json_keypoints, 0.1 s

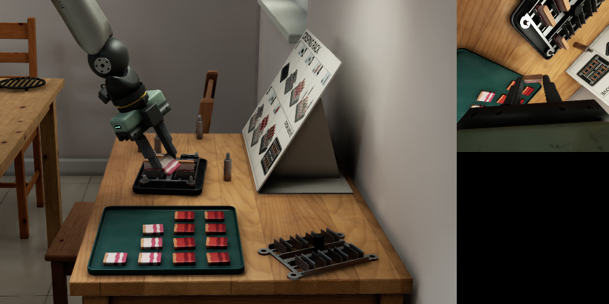R 552 17 105, 44 10 -89, 62 68 38, 37. Base. Camera 600 -1338 564, 6 95 -31, 100 -5 2
{"arm": {"points": [499.5, 5.1, 211.9, 534.4, -2.5, 93.9, 569.7, 36.1, 115.5]}, "base": [0.0, 0.0, 0.000]}

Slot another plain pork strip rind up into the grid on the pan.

{"arm": {"points": [514.5, 19.1, 224.2, 540.0, 23.0, 103.8, 579.4, 55.2, 126.0]}, "base": [0.2, 0.0, 0.000]}
